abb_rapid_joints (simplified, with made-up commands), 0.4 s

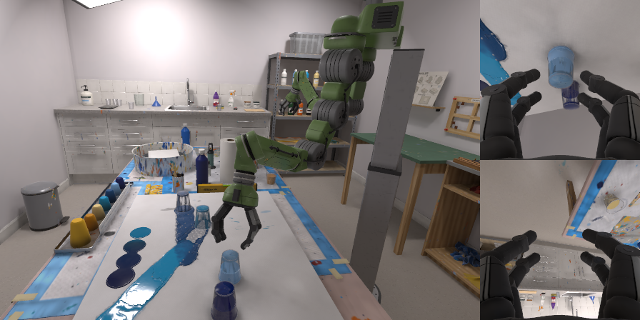R joints 35 5 57 70 130 134 40, 526 -501 332, 35 -24 -91, 56 83 0, 61, tips 18 -39 146, 18 39 147, -18 39 147, -18 -39 147. L joints 73 8 17 85 135 108 81, 190 706 143, -7 40 -92, -98 -18 0, 54, tips 18 35 146, 18 -35 147, -18 -35 147, -18 35 147. Torso joints 780. Base. Camera -120 1214 559, 48 -82 -31, -86 -52 3
T_ROB_R: MoveAbsJ [34.5,4.8,56.6,69.7,130.3,134.5,39.7], v10, fine, tool0;
T_ROB_R: g_MoveTo 61.4;
T_ROB_R: Set_thumb [18.4,-38.9,146.5];
T_ROB_R: Set_index [18.4,38.5,146.6];
T_ROB_R: Set_middle [-18.4,38.5,146.6];
T_ROB_R: Set_ring [-18.4,-38.5,146.6];
T_ROB_L: MoveAbsJ [72.7,8.5,17.0,84.9,134.6,108.2,81.1], v10, fine, tool0;
T_ROB_L: g_MoveTo 53.7;
T_ROB_L: Set_thumb [18.1,34.6,146.4];
T_ROB_L: Set_index [18.4,-35.1,146.6];
T_ROB_L: Set_middle [-18.4,-35.3,146.9];
T_ROB_L: Set_ring [-18.4,35.0,146.7];
Set_torso [779.6];
Set_base [0.0,0.0,0.0];

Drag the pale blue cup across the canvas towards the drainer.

T_ROB_R: Set_index [18.4,38.2,146.6];
T_ROB_R: Set_middle [-18.4,38.2,146.6];
T_ROB_R: Set_ring [-18.4,-38.2,146.7];
T_ROB_L: MoveAbsJ [74.1,12.5,11.9,78.4,139.9,97.5,86.2], v150, fine, tool0;
T_ROB_L: g_MoveTo 50.5;
T_ROB_L: Set_thumb [18.1,32.5,146.4];
T_ROB_L: Set_index [18.4,-33.7,146.6];
T_ROB_L: Set_middle [-18.4,-33.8,147.0];
T_ROB_L: Set_ring [-18.4,33.6,146.7];
Set_base [0.0,-0.1,0.0];
